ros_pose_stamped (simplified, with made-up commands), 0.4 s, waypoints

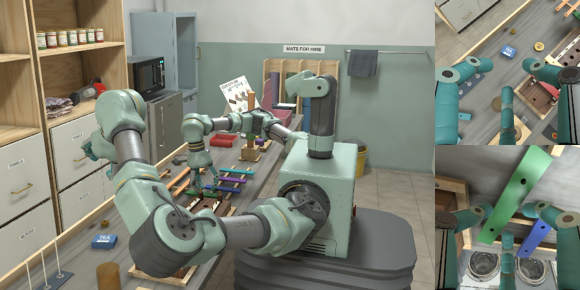R 455 -287 40, -17 0 -99, -30 -95 5, 44, tips 0 -30 147, 26 15 146, -26 15 147. L 492 249 326, 53 -53 -67, -38 -85 37, 43, tips 0 30 147, 26 -15 146, -25 -15 147. Base. Camera -67 1060 665, 31 -90 -30, -94 -33 -1
right_pose: {position: {x: 0.4548, y: -0.2872, z: 0.0397}, orientation: {x: 0.985, y: -0.153, z: -0.084, w: 0.014}}
right_gripper: {position: 0.0437}
right_thumb: {thumb_x: 0.0000, thumb_y: -0.0299, thumb_z: 0.1466}
right_index: {index_x: 0.0261, index_y: 0.0147, index_z: 0.1463}
right_middle: {middle_x: -0.0256, middle_y: 0.0151, middle_z: 0.1468}
left_pose: {position: {x: 0.4918, y: 0.2489, z: 0.3263}, orientation: {x: 0.905, y: -0.119, z: 0.324, w: 0.249}}
left_gripper: {position: 0.0435}
left_thumb: {thumb_x: 0.0000, thumb_y: 0.0301, thumb_z: 0.1468}
left_index: {index_x: 0.0256, index_y: -0.0149, index_z: 0.1464}
left_middle: {middle_x: -0.0255, middle_y: -0.0150, middle_z: 0.1467}
base: {forward: 0.0000, left: 0.0000, turn_left: 0.000}

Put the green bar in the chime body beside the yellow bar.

right_pose: {position: {x: 0.4530, y: -0.2878, z: 0.0237}, orientation: {x: 0.985, y: -0.153, z: -0.083, w: 0.013}}
right_gripper: {position: 0.0441}
right_thumb: {thumb_x: 0.0000, thumb_y: -0.0302, thumb_z: 0.1472}
right_index: {index_x: 0.0263, index_y: 0.0147, index_z: 0.1462}
right_middle: {middle_x: -0.0264, middle_y: 0.0149, middle_z: 0.1472}
left_pose: {position: {x: 0.4916, y: 0.2488, z: 0.3263}, orientation: {x: 0.904, y: -0.119, z: 0.325, w: 0.250}}
left_gripper: {position: 0.0438}
left_thumb: {thumb_x: 0.0000, thumb_y: 0.0302, thumb_z: 0.1468}
left_index: {index_x: 0.0255, index_y: -0.0154, index_z: 0.1468}
left_middle: {middle_x: -0.0257, middle_y: -0.0152, middle_z: 0.1468}
base: {forward: 0.0004, left: 0.0004, turn_left: 0.000}
